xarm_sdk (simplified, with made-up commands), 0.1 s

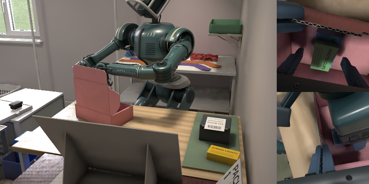R 450 17 67, -13 73 -67, 98 18 0, 2. L 516 79 41, 26 4 -97, -17 99 -1, 81. Base. Camera 1232 1168 594, -63 -70 -34, -74 68 -2
right.set_servo_cartesian([449.7, 17.0, 67.1, 179.7, -47.8, 100.7])
right.set_gripper_position(18)
left.set_servo_cartesian([516.2, 79.3, 41.3, -179.7, 15.1, -170.2])
left.set_gripper_position(629)
base.move(0.0, 0.0, 0.0)

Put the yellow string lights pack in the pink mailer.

right.set_servo_cartesian([449.7, 17.1, 67.3, 179.6, -48.0, 100.7])
right.set_gripper_position(0)
left.set_servo_cartesian([515.7, 79.2, 44.3, -179.7, 15.1, -170.2])
